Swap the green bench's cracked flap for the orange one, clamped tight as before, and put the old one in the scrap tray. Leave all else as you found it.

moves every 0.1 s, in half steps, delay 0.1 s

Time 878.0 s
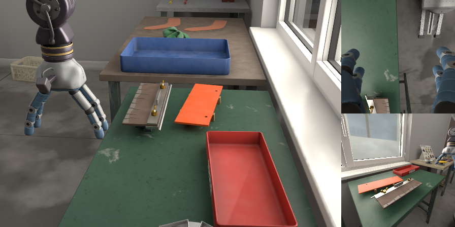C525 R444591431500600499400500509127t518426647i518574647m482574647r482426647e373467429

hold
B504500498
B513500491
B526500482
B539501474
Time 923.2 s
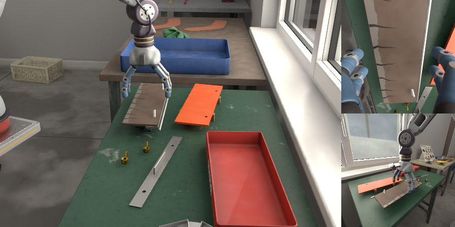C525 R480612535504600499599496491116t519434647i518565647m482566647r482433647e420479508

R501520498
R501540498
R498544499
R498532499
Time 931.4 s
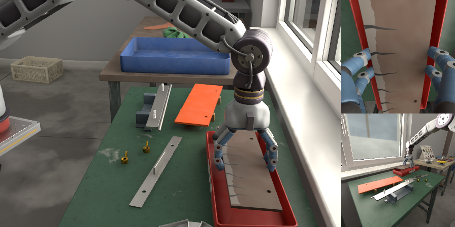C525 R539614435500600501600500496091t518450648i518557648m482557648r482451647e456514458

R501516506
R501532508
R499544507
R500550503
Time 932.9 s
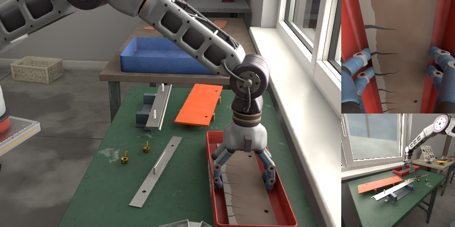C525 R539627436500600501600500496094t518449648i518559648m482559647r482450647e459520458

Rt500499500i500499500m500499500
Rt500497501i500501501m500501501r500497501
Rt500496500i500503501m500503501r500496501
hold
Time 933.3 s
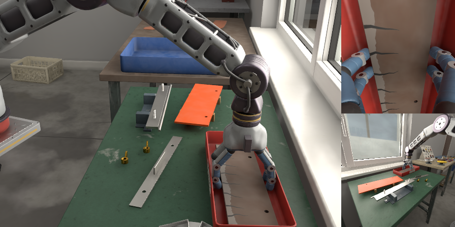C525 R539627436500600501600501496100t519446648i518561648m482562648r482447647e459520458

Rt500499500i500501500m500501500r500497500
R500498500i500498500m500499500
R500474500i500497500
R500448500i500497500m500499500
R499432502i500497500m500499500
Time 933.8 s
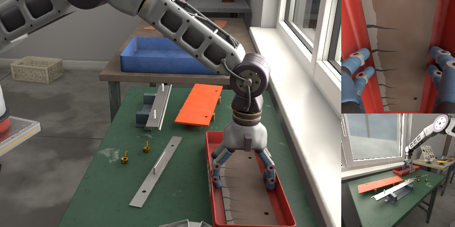C525 R539625436500600501600500496102t519444648i518561649m482563648r482446648e459519458

R500434510t500497499i500499499m500500499r500497499
R495444536500502500500t500496499i500501499r500495500
R490460565500504500500i500502499m500500499r500495500
R485478592500506500500t500498499
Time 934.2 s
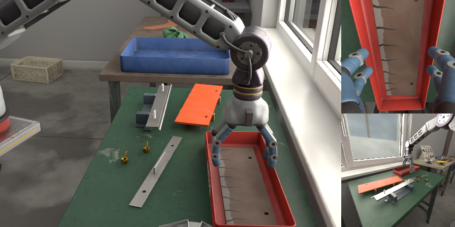C525 R539612440500600501600500495102t519441647i518559648m482562648r482442647e455512461

R484492606500506500500i500501499m500499500
R483498611499506502500
R483500611500506500500m500500499
R481500612500506500500
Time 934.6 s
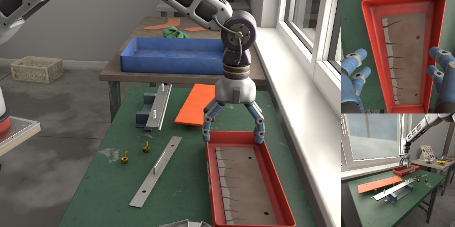C525 R536609461500600501600500491105t519440646i518560647m482561647r482439647e452504472

R481500612500506500500
R483500613502506501500
R483500613502506501500
R481500612500506500500
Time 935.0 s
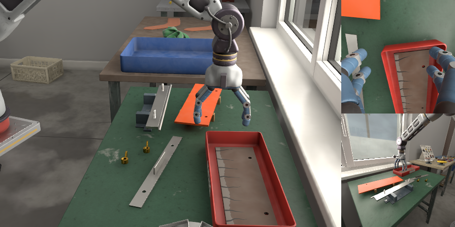C525 R532609485500600500599500487106t519440646i518561647m482561646r482439647e449500484

R481502612500506500500
R483500611502506501500
R483500611502506501500
R481500612500506500500
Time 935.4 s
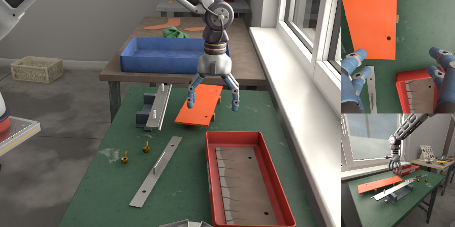C525 R528609509500600500598500482106t519440646i518561647m482561646r482439647e448499496

R481502612500504500500
R482508608500504500500
R484518596500506500500
R489530570
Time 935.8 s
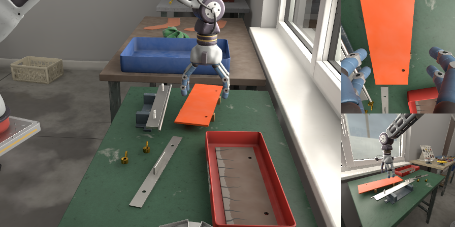C525 R525609532500600500598500478106t519440646i518561647m482561646r482439647e446500508

R495532539502502501500
R498522516502502501500
hold
hold
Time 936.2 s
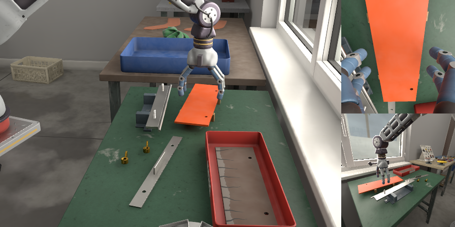C525 R523615542499600500597500476106t519440646i518561647m482561646r482439647e448504514

hold
R500518500t500496500i500504499m500503500r500496499
R502536501t500493500i500506499m500506500r500494499
R502540501i500505500
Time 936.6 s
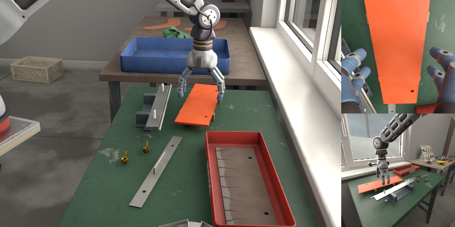C525 R523618543500600500597500476110t519437646i518563646m482563646r482437647e448504514

R500530500i500503500r500497500
R500518500
hold
hold
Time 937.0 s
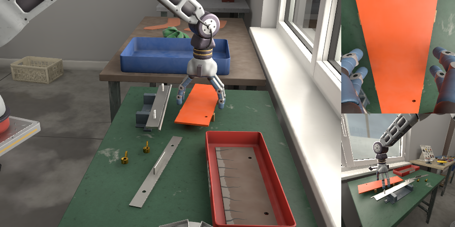C525 R523623543500600500597500476119t519432646i518567646m482567646r482433646e450508515

hold
Rt500506500i500496500m500495500r500504500
Rt500510500i500492500m500492500r500507500
Rt500511500i500490500m500490500r500510500
Rt500509500i500490500m500490500r500510500
Ri500489500m500489500r500511500
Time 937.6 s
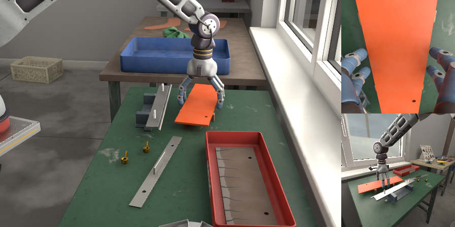C525 R523623543500600500597500476102t519442646i518559646m482560646r482440647e450508515

Rt500494500i500498500m500498500r500501500
Rt500498501i500494501m500493501r500505501
Rt500503501i500488501m500488501r500512501
Rt500507501i500486501m500486501r500515501
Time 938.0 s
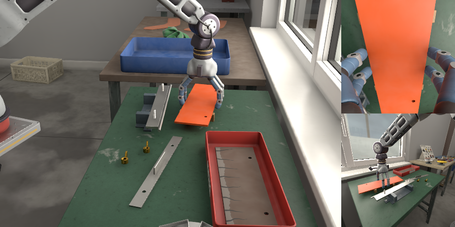C525 R523623543500600500597500476100t519440647i518556646m482556646r482443646e450508515

hold
Ri500489501
hold
Rr500515501
R500488500m500490501
R500470500
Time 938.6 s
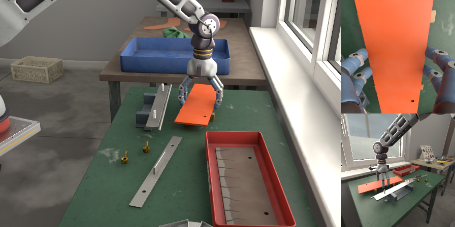C525 R523623543500600500597500476094t519443647i518552647m482552647r482444647e450508515

R500446500
R496428499
R480428497500496500500
R456442491500494500500
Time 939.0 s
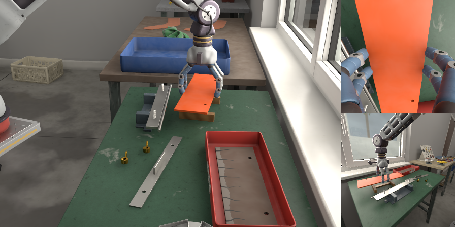C525 R522611542500600500597500476094t519443647i518552647m482553647r482444647e447503514

R431462487500492500500
R408478482500492500500
R395490479500490500500
R392496479500490500500
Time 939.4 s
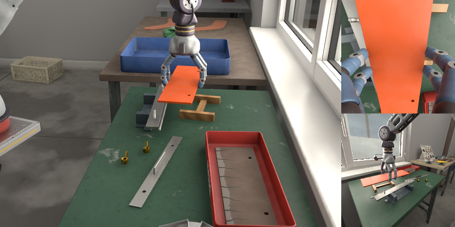C525 R506605539500600500598500482094t518443647i518552647m482553647r482444647e436490511

R396504480499490502500
R402514480499490502500
R424524484500492500500
R455532490
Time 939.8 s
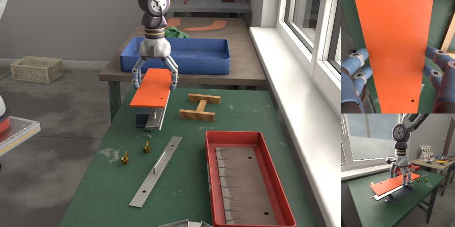C525 R484606535501600500599499490094t518443647i518552647m482553647r482444647e422480508

R481528495500498503500
R493514499
hold
hold
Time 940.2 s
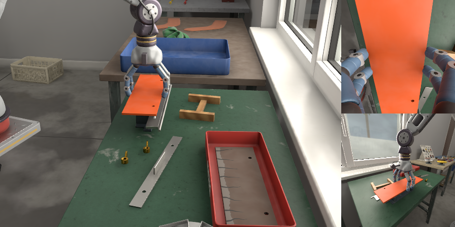C525 R480611534500600500600500491094t518443647i518552647m482553647r482444647e421479508

hold
R504502498
R507504498
R506506499
R502506501
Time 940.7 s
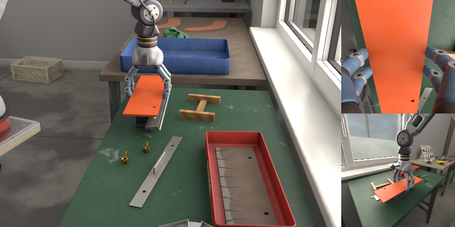C525 R481612534500600500600500491094t518443647i518552647m482553647r482444647e422480508

R500508500
R500508500
hold
R500500500
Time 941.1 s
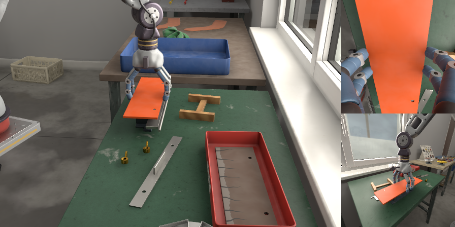C525 R481614534500600500600500491094t519443647i518552647m482553647r482444647e424481509

hold
hold
R500506500
R500512500
R500514500
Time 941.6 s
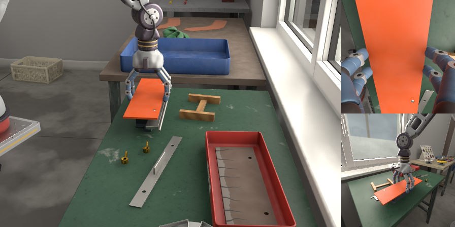C525 R481615534500600500600500491094t519443647i518552647m482553647r482444647e424481509

R500514500
R500516500
R500514500m500490500
hold
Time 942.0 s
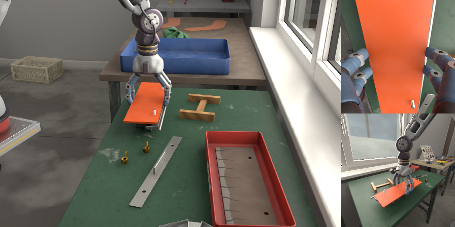C525 R481618534500600500600500491094t519443647i518552647m482553647r482444647e426483510

Rr500514501
R500502500500500500500
hold
hold
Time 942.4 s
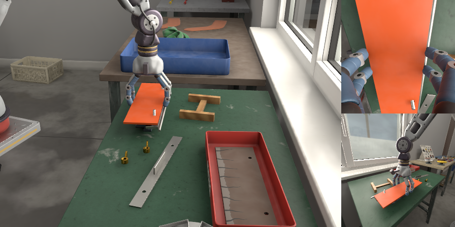C525 R481619534501600500600499491094t519443647i518552647m482552647r482444647e426483510

Rt500503501i500493500m500493500r500511501
Rt500501500i500498500m500498500r500504500
Rt500499500i500501500m500501500r500499500
hold
Rt500499500i500501500m500501500
Rr500500501
Rt500497500i500503500m500503500r500498500
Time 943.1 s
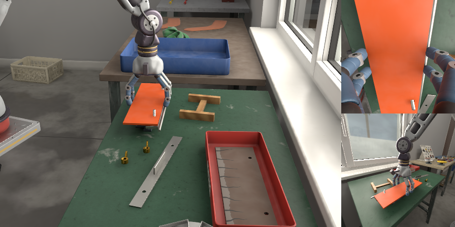C525 R481619534500600500600500491098t519441647i518554647m482554647r482441646e426483510

Rt500494499i500509500m500509500r500494500
Rt500494499i500512500m500512500r500493500
Rt500498500i500507500m500507500r500496500
Rm500502500r500501500
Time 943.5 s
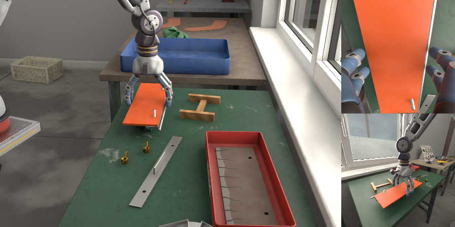C525 R481619534500600500600500491112t519435646i518562647m482563647r482435647e426483510

Ri500499500m500499500
Rt500501500
R500494500
R500484500
R500470500
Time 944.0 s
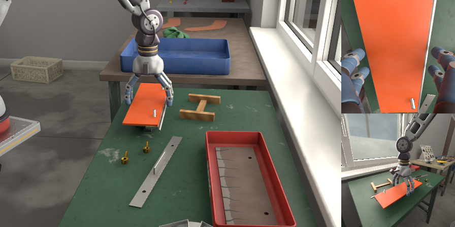C525 R481618534500600500600500491113t519436647i518564647m482564647r482436647e426483510

R500464500
R500476500
R500492500
hold
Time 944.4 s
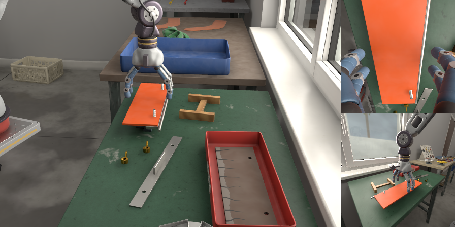C525 R481612534500600500600500491112t519436647i518564647m482564647r482436647e423480508

hold
R502486484500502500500t500503500i500498500m500497500r500503500
R504474462500504500500t500506500i500494500m500493500r500507500
R509474433500506500500t500509500i500491500m500491500r500509500
R513486411500506500500t500509500i500490500m500490500r500511500
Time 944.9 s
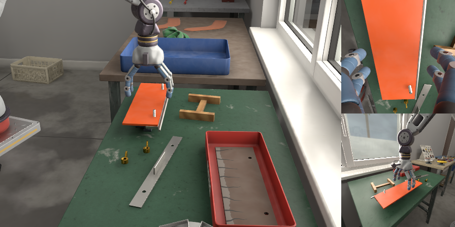C525 R481610531500600500599500489107t519439647i518561647m482561647r482439647e421479506

R514494397500506500500t500507500i500489500m500489500r500511500
R515498393500508500500t500505500i500489500m500489500r500511500
R515500393497508500500t500505500i500489500m500489500r500511500
R515500393497506500500t500506500i500489500m500489500r500511500
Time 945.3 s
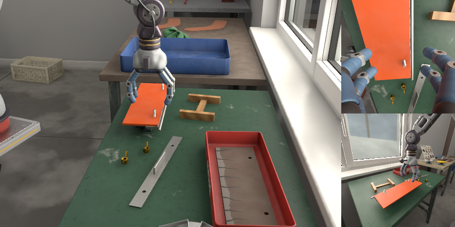C525 R484608510500600501599500484084t518449647i518548647m482548647r482453647e421477496

R515500393498506499500t500508500i500489500m500488500r500511500
R515500393500508500500t500508500i500489500m500488500r500512500
R514500394500508500500t500508500i500489500m500488500r500512500
R515502393497508500500t500509500i500489500m500489500r500512500
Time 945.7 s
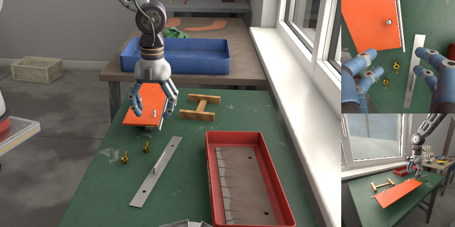C525 R487608487500600501598500479062t518458647i518535647m482534647r482466647e422477486

R515504395497506500500t500510500i500488500m500489500r500511500
R514512400498506499500t500510500i500494500m500495500r500505500
R512526416498506499500t500511500i500494500m500495500r500504500
R509540436500506500500t500511500
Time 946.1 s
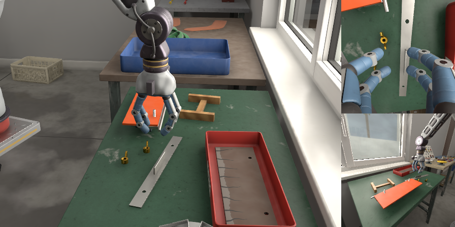C525 R490609465500600500597500474037t518470647i518522647m482522647r482479647e425479475

R505548464500504500500t500506500
R502542481498504499500t500503499i500496499m500496499r500504499
R502526494t500502500i500500499m500499500r500501500
hold
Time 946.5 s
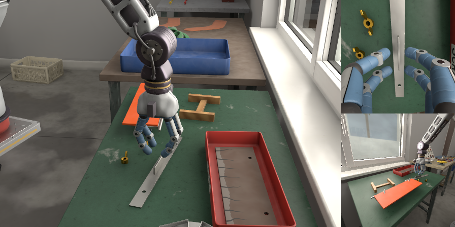C525 R491618456500600500596500471023t518480647i518519647m482519647r482481647e431484470

Ri500501500m500501500r500499500
hold
R499502502
R499518502
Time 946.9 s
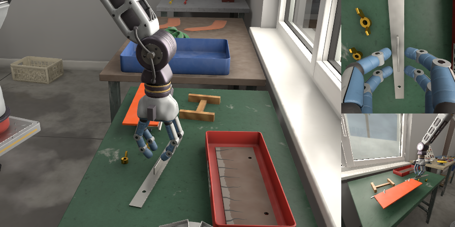C525 R491619456500600500596500471022t518481647i518519646m482518646r482481646e432484469

R500534500
R500538500
R500530500
R500516500
